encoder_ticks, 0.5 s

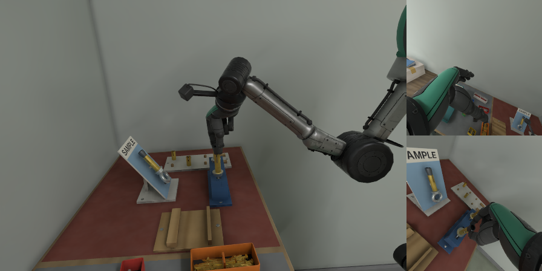R joints 26 0 6 108 -41 -112 52, 469 -359 149, 1 -1 -100, 18 -98 1, 4, tips 13 33 124, 18 59 126, 6 44 70, -10 42 62, -21 41 55. L joints 100 52 -38 131 71 -102 117, 393 118 569, 49 -63 -60, -82 -56 -8, 96, tips 15 12 123, 21 -106 124, 4 -106 125, -13 -107 122, -28 -104 102. Torso joints 308. Base. Camera 531 255 398, -4 -94 -33, -100 7 -7
2346,2052,2114,3279,1579,775,2639,4,13,33,124,18,59,126,6,44,70,-10,42,62,-21,41,55,3181,2645,1621,3537,2852,889,3379,96,15,12,123,21,-106,124,4,-106,125,-13,-107,122,-28,-104,102,308,0,0,2048

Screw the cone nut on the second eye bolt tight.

2346,2052,2113,3279,1579,774,2639,11,15,28,125,17,65,126,6,44,70,-10,42,62,-21,41,55,3181,2645,1620,3537,2852,889,3379,96,15,12,123,21,-106,124,4,-106,125,-13,-107,122,-28,-104,102,308,0,0,2048
